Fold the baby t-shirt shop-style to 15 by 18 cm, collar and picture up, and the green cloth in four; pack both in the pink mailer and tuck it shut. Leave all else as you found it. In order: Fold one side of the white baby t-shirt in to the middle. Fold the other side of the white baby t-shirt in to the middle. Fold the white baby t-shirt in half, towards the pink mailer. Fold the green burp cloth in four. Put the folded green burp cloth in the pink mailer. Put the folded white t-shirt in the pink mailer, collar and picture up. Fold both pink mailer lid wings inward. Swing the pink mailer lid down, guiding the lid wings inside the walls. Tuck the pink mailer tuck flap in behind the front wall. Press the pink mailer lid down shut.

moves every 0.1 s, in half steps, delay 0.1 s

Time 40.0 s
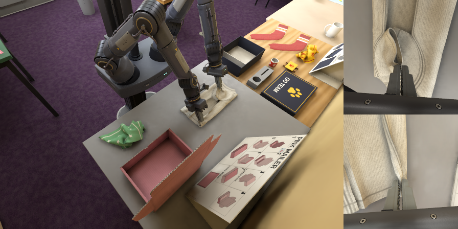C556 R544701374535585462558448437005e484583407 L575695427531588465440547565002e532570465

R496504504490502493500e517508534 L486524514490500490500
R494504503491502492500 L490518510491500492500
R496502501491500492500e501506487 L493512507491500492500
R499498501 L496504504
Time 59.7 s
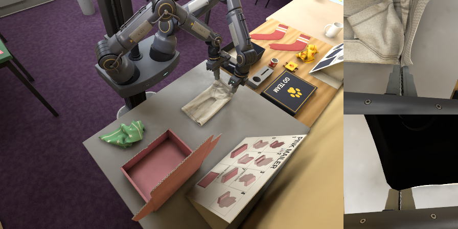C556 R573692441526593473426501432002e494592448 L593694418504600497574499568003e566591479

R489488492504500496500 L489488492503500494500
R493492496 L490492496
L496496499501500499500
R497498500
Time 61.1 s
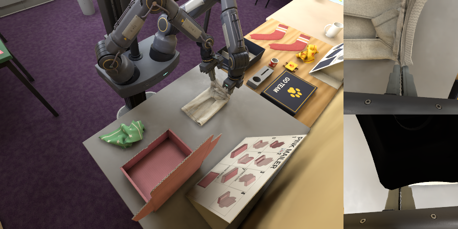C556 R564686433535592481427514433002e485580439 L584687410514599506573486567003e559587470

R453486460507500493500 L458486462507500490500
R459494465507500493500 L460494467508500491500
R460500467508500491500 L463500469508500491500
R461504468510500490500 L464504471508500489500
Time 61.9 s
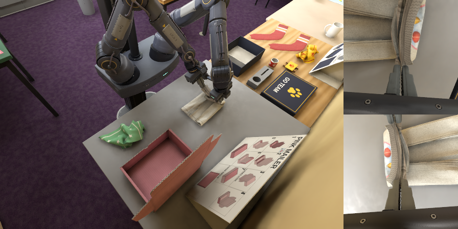C556 R547684418547588492430531436002e472570424 L569686396527595517570469564003e548589452

R466514472508500489500 L469512472508500489500
R466514472510500490500 L469514475508500489500
R467514474508500491500 L469512475508500489500
R470514474508500491500 L470514476508500491500
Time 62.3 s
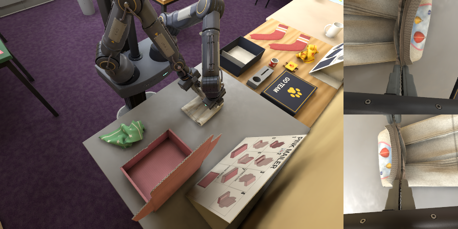C556 R541687412553585497433540438002e469570415 L563688390533592523568460562003e542594443

R470516476507500493500 L470516476507500493500
R470518476507500493500e498512459 L473518476507500493500
R469522475507500493500e499514460 L471520475507502493500
R470522476507500493500e499518455 L473522476506502491500
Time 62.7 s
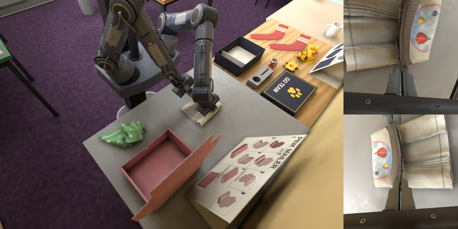C556 R534691406558582502435548441002e467572405 L556692384539588529565452560003e536600434

R471524478507500493500e498520451 L471522478506500491500
R477520481506500491500e498520453 L476520482506500491500
R480518483506500491500 L479518485507500493500
R486512489506500494500 L486512489507500493500
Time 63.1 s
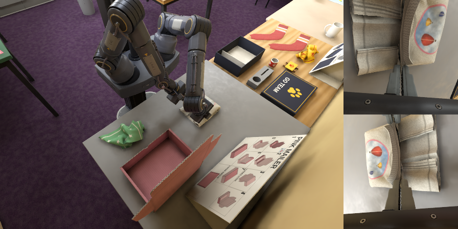C556 R529695401562579506438553443002e467575396 L552696380543585532562447557003e530607427

R489508494506500494500 L490508493507500493500
R493504499504500496500
hold
hold
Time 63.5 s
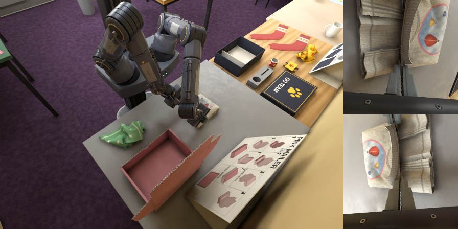C556 R526697399565575509440559445002e466578390 L549699377547581536560441554003e526612424

hold
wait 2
R501500501 L501498504
R503500503
hold
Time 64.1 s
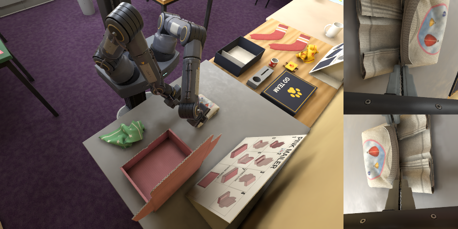C556 R527698399565575510440559445002e466578390 L549699378547581536560441554003e526612424

hold
hold
R497500500 L497500500
R496500499 L496500499
R490500496 L491500494
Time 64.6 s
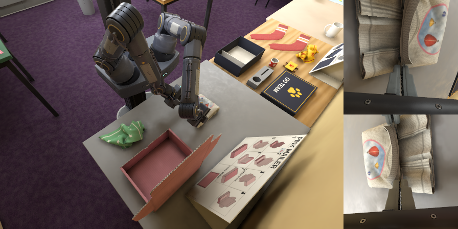C556 R527698399565575510440559445002e466579390 L549699377547581536560441555003e526612424

R489500494 L490500493
R486500492 L487500490
R486500489 L486500489
R484500490 L484500487
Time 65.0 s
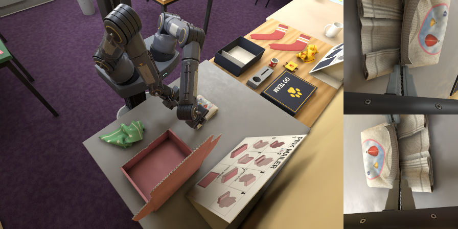C556 R524698397565575510440559445002e465579389 L547699375547581536560441554003e525613423

R483502489 L483500489
R483502489 L483500486
R483500489 L484500487
R486500492 L486500489
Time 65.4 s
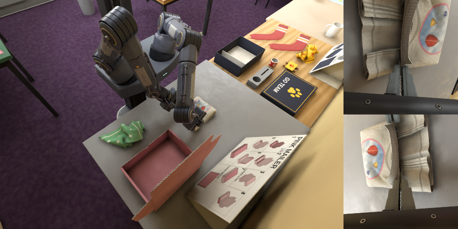C556 R521698394565575509440559445002e462579386 L544699373547581536560441555003e522616421

R489500492 L489498492
R491500494 L491500494
R494500497 L494500497
hold
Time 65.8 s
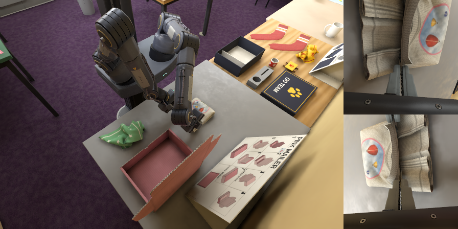C556 R519699392566575510441559445002e459579384 L541700370547581536560441554003e520618420

hold
hold
R500498503500500500510 L500498503500500500510
hold
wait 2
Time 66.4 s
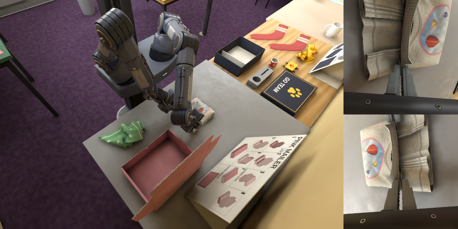C556 R519699392566575510440559445011e459579384 L541700370547581536560441554003e520619420

hold
L500498503500500500497
hold
hold
L500500503500500500509
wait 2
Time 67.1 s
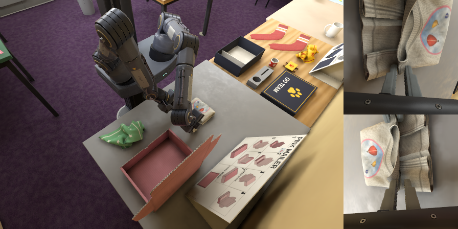C556 R519699392566575510440559445012e459579384 L541700370547581536560441554013e520619420

hold
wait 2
R499498501500500500505 L499496501499500499505
R497498500 L497496500
R496496499500500500510 L496494499500500500505
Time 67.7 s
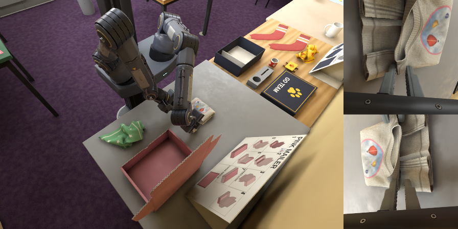C556 R519699392566575510440559445012e459579383 L541700370547580536559441554017e520619420

R496494499 L494494497
R496494499499500499504 L494494497499500501504
R496494499 L496496499
R496496499 L497494500
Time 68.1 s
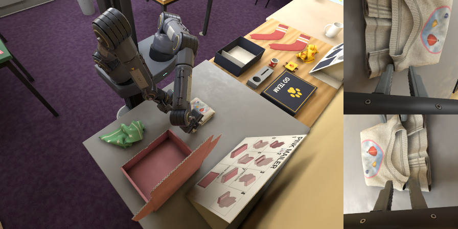C556 R518698391566575510441559445026e457579383 L540699369547581536560441554026e519619419

R496496499 L496496499
R496496499499500501500 L494496497
R494496497496500504500 L494496497497500503500
R493496496494500506500 L490494496496500504500
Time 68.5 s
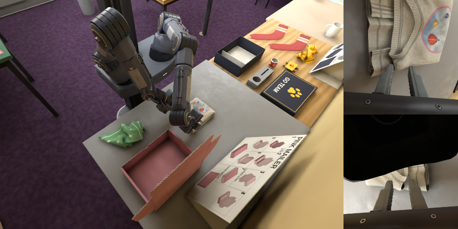C556 R517697390566575509441559445026e456578383 L539698368547581536560441555026e518619419

R490494493494500506500 L486492492494500506500
R487492490494500506500 L483490486494500506500
R483490489494500506500 L483488486494500506500
R483490489496500507500 L484488490494500506500
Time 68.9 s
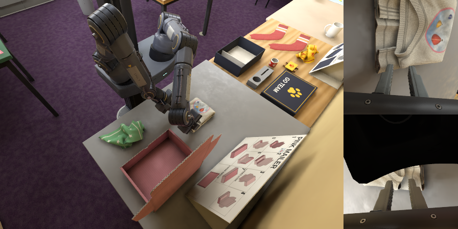C556 R515696388563578506438554443026e454576385 L537697366544584533562445557026e518619419

R483488489496500504500 L487486493494500506500
R481486490494500509500 L493482496493500507500
R480482495493498516500 L496478501487500510500
R479478499495498520503 L500474506483502512503
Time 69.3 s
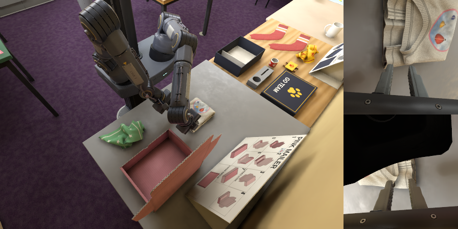C556 R511694386559581504436550441026e448574385 L534694364540587529564450559026e518617420

R479474499493498518500 L499472507485502510500
R479472496493498516500 L497472506487502510500
R475466500492498517500 L496468507486500512500
R469460503492496520500 L499460507483500512500
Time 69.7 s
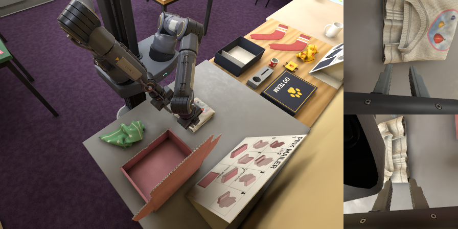C556 R507689385548588501431538438029e433574381 L534689364534592520568461562029e524607425

R466456509493496521500 L497454509482502513500
R463454506495496523500 L497454509482502513500
R462454505495496523500 L500454511485502513500
R460454503496496521500 L503452514487500513500
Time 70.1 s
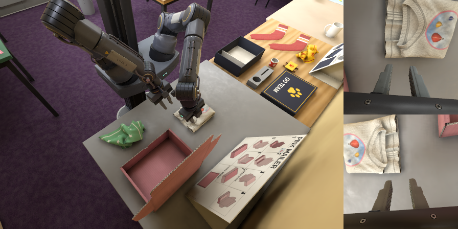C556 R500681385535594497428525435029e423571385 L533681366526596508571476566029e529596433

R455450501496498518500 L510448521489500511500
R452446498497500517500 L516446527490500510500
R453446499499500518500 L517446531490500510500
R456450499499498518500 L519450529492500511500
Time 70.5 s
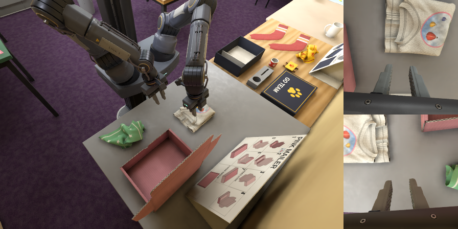C556 R491670384522597494427513433029e415567395 L535671369518598499573487567029e535588443

R463460501499498518500 L517458525492500511500
R473472502499498518500 L513470518490500510500
R484484502500500514500 L507482513492500509500
R494492500499500507500
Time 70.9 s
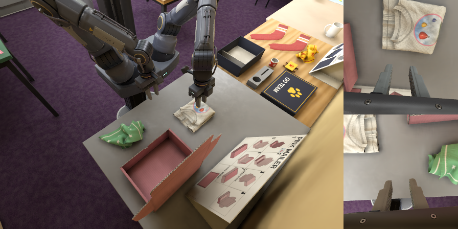C556 R483662384509599494426503432029e411565402 L538662374511599493574497568029e540582453

R499498501
hold
hold
hold
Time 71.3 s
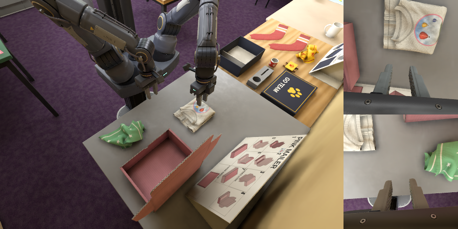C556 R482661384506600494426500432029e412565401 L539661374509599491574500568029e541582455

R503498503 L503500503 B500499500
R504498504 L504500504 B499498500
R507498504 L507498504 B498497500
R507500504 L509498506 B498495500
R510500507 L510498507 B498494500
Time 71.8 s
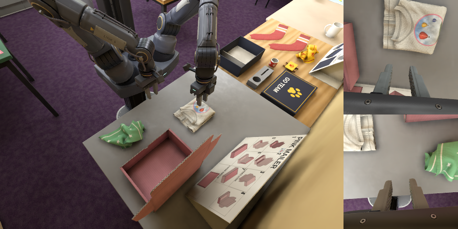C556 R483661384506600494426500432029e411565400 L539661375509599491574500568029e541582455

R511500506 L511500506 B498493500
R514498508 L513498507 B497493500
R516498510 L519498510 B497492500
R519498510e512510476 L519498510 B496491500
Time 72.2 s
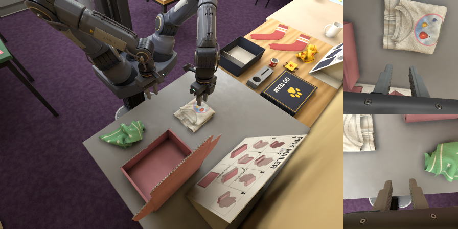C556 R483661384506600494426500432029e411566397 L539661374509599491574500568029e539582455

R520498508 L521498510 B496489500
R521500510 L521498510 B495488500
R523498511 L523498511 B495488500
R524500512 L524498512 B495487499
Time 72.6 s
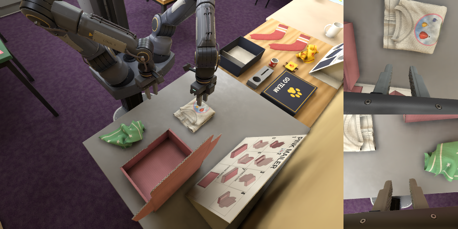C556 R482661384506600494426500432029e409567391 L539661374509599491574500567029e537582455

R527498512 L527498512 B495487499
R527500512 L527500512 B495486500
R527498512 L528500514 B494485500
R528498514 L530498515 B494485500
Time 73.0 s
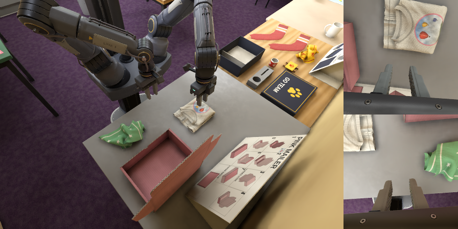C556 R482661384506600494426500432029e408569385 L539661374508599491574500568029e533582455

R531498514 L530498512 B494484500
R531500514 L531498514 B494484500
R533500512 L531498514 B494483500
R531498514 L531498514 B493483500
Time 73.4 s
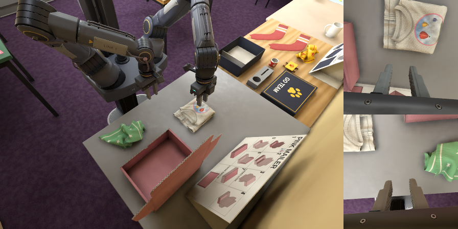C556 R482661384506600494426500432029e408570379 L539661374508599491574500567029e529582455

R531498514 L531498514 B493484500
R533500515 L533498515 B493484499
R533498515 L533498515 B494483499
R533498515 L534500514 B494483500
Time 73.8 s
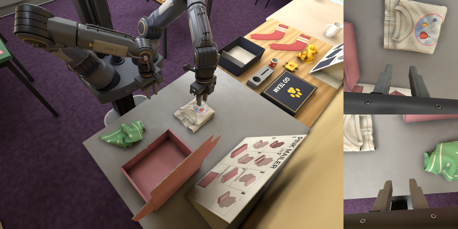C556 R482661384506600493426500433029e408572374 L539661374508599491574500567029e525582455

R530500512 L530500512 B494483500
R533498515e535514487 L533498515 B494484500
R531498514 L530498515 B494484500
R530498512 L531498514 B494484500
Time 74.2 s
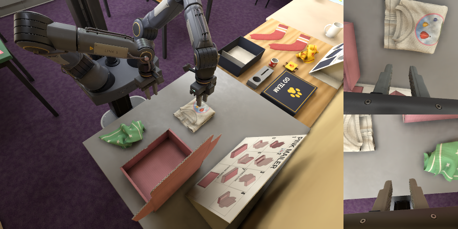C556 R482661384506600493426500432029e408574369 L538661374508599491574500567029e520583454

R530500512 L530498512 B494484500
R527500512 L527498512 B494485500
R527500512 L524498512 B494486500
R526498514 L527498512 B494486500
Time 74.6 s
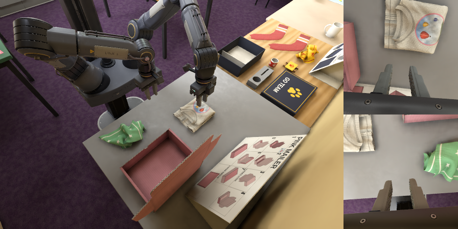C556 R482661383506600494426500432029e408576366 L538661374508599491574500567029e515584453

R523498511 L526498511 B495487500
R523498511 L524500510 B495488499
R523498508 L521498510 B496489499
R519498510 L519498510 B496489500
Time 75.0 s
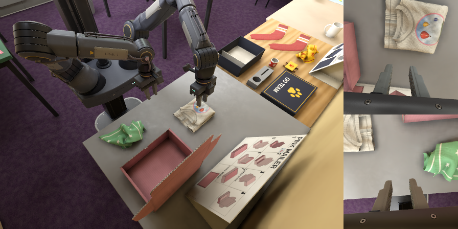C556 R482661383506600494426500433029e408578364 L538661373508599491574500567029e512584452

R517498508 L519498510 B496489500
R516500507 L514498508 B496491500
R516500507 L513498507 B497492500
R513500507 L513500507 B498493500
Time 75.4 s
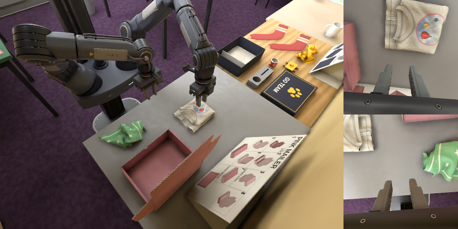C556 R482661383506600494426500433029e407579363 L538661374508599491574500567029e509585451

R510498504 L511500506 B498494500
R507498504 L507498504 B498496500
R506498506 L504498504 B498497500
L503498503 B499497500
